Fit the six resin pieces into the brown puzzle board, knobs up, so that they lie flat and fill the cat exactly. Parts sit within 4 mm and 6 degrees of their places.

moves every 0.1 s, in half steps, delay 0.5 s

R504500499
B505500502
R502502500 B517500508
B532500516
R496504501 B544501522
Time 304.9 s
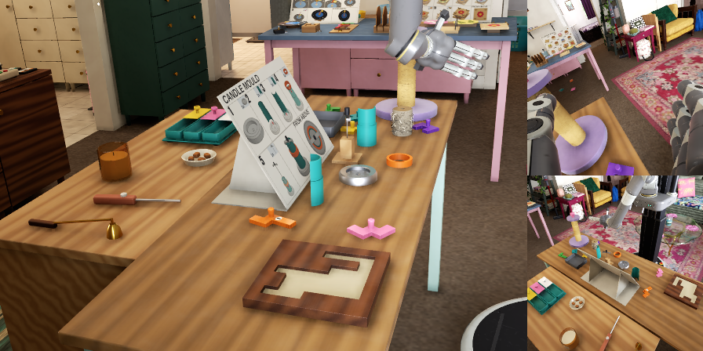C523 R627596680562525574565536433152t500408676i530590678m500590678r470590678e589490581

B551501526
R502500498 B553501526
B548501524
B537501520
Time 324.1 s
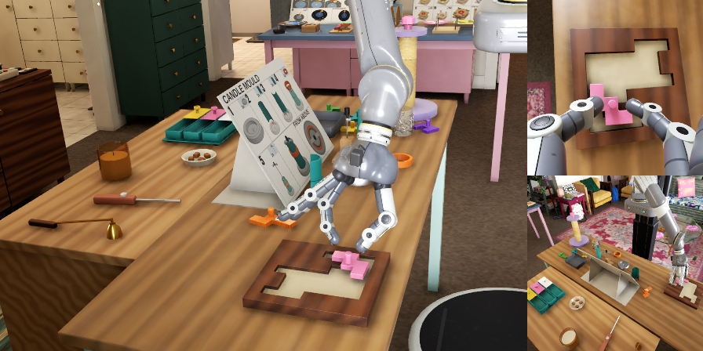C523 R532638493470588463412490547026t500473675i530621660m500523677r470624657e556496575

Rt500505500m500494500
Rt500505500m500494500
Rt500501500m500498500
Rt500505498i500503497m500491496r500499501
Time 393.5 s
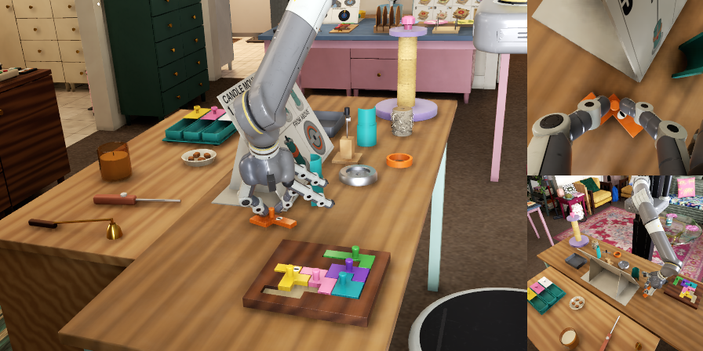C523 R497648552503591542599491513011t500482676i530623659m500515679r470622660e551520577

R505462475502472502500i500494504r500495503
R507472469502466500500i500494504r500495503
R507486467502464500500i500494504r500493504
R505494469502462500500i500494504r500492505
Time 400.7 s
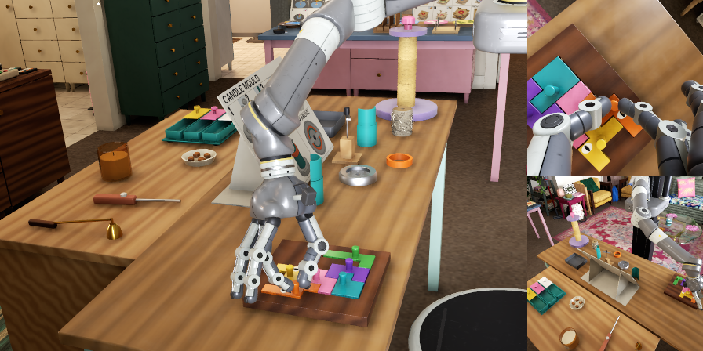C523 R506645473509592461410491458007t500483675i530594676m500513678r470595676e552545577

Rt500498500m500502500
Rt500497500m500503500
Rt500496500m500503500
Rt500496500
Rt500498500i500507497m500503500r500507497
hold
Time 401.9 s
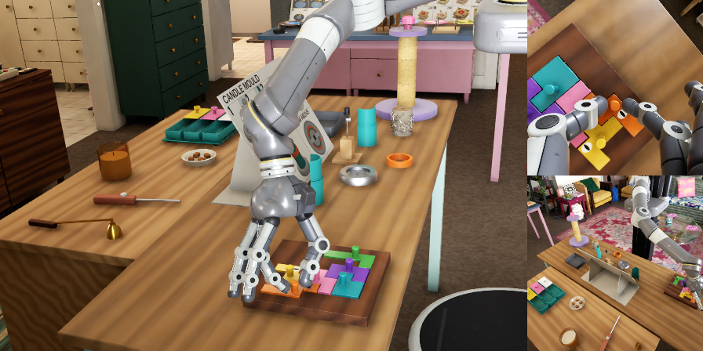C523 R506645474509592461410491458018t500478676i530599674m500520678r470600674e552545577

R499418530i500507494r500507494
R497424549498500498500
R494436561r500501499
R495450563498498496500i500502499r500505496
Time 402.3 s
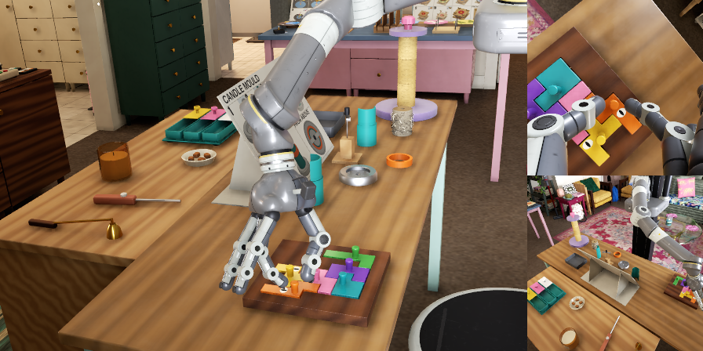C523 R506641474509592461410491458026t500474676i530613666m500523678r470614666e551542578

R497466549498498496500r500505496
R499482532
R502492516
hold
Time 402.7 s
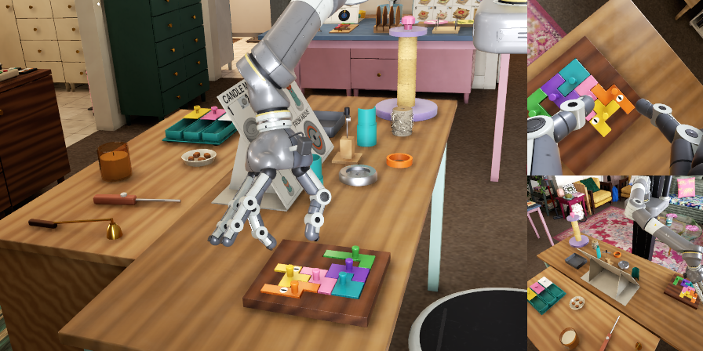C523 R505624480509591460409491459057t500459676i530623658m500539678r470621660e549531589

hold
hold
hold
hold
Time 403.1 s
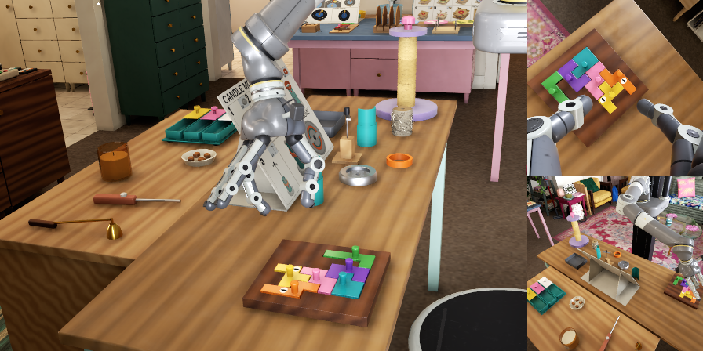C523 R504615491510591459409491459060t500457676i530625657m500540678r470624657e550527600

R502502500498500500500
hold
R502500500500500500500
hold
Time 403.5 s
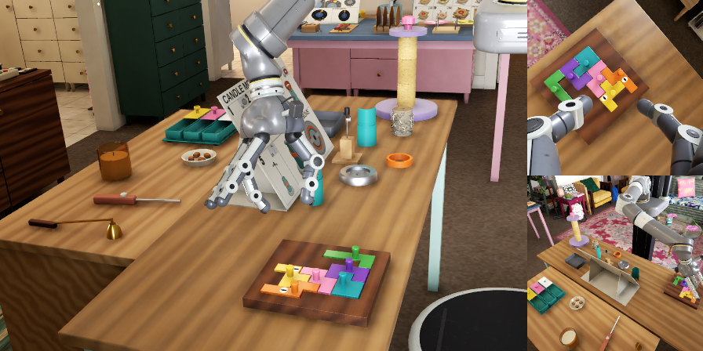C523 R504615492511591459409492458060t500457676i530625657m500540678r470623658e550526601

hold
hold
hold
hold
hold
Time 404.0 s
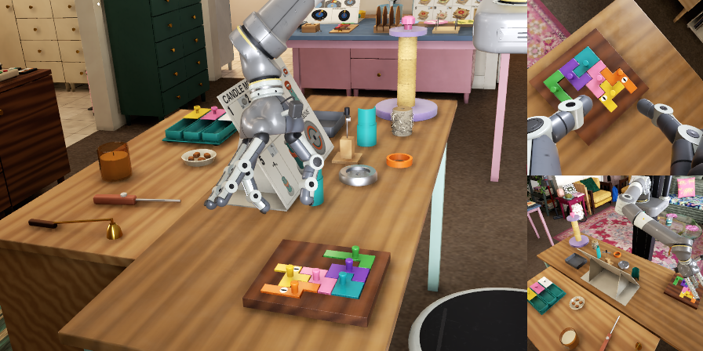C523 R504615492511590458409492458060t500457676i530625657m500540678r470623658e550527601

hold
hold
hold
hold
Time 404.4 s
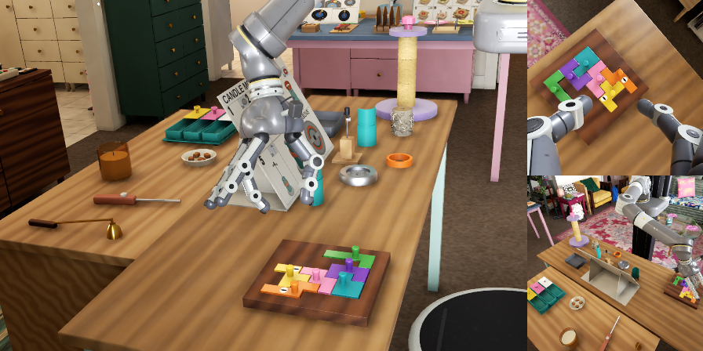C523 R504615492511590458409492458060t500457676i530625657m500540678r470623658e550527601

hold
hold
hold
hold
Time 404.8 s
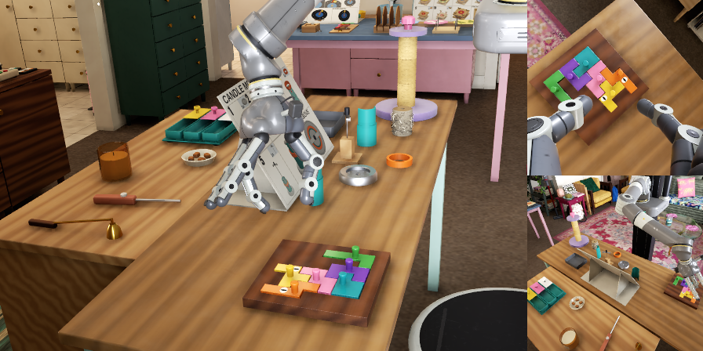C523 R504615492511590458409492458060t500457676i530625657m500540678r470623658e550527601

done
